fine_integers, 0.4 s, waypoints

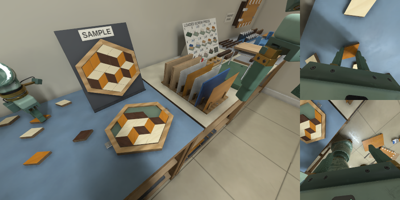R 379 -256 280, 0 0 -100, 0 -100 0, 110. L 575 460 22, -2 1 -100, -51 -86 0, 37. Base. Camera 222 -6 421, 73 -5 -68, -7 -100 0
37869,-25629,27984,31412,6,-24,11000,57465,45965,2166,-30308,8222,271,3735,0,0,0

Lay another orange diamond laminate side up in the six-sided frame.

37840,-25660,27959,31401,16,-18,11000,57423,45868,2866,-30307,8222,255,63,-7,-22,5
